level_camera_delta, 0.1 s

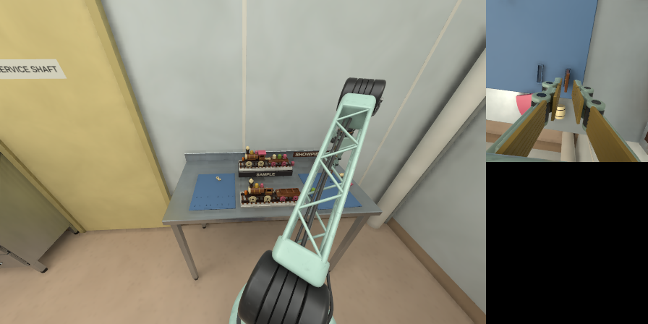R 647 678 952, 0 100 0, -9 0 100, 22. Base. Camera 1691, 0 57 82, 100 0 0

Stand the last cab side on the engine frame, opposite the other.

R500515500 B500500500
